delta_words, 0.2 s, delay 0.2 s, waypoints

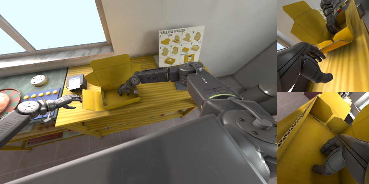R -106 617 362, 0 100 0, -100 0 -5, 37, tips 14 14 104, 17 63 105, 4 64 105, -10 64 102, -23 66 92. L -395 548 249, 20 96 20, -66 29 -69, 42, tips 13 -13 105, 18 -67 105, 3 -68 105, -11 -68 102, -23 -69 92. Base. Head -17 58. Camera 632, 0 85 53, 100 0 0

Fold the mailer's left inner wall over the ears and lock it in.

R right 4 down 16 tipright 1 close 2t500504500i500498500m500499500r500500500l500500500 L right 12 down 17 away 6 tipaway 1 tipright 1 close 2t500501500i499500500m500501500r500500500l500500500 B500500500 E499499
